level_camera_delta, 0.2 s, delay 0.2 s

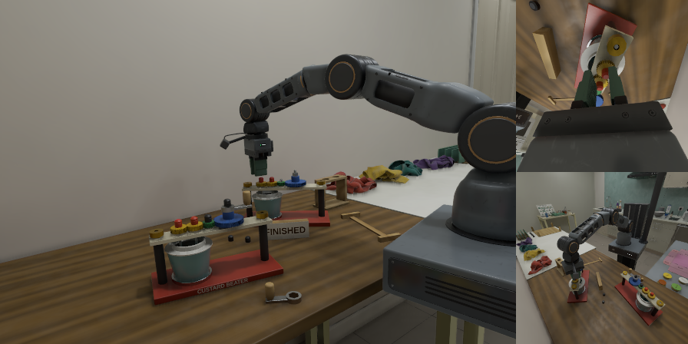R -10 196 1017, 0 100 0, -37 0 93, 23. Base. Camera 365, -1 19 98, 100 6 0

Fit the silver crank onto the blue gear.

R510473415500507500523 B500500500
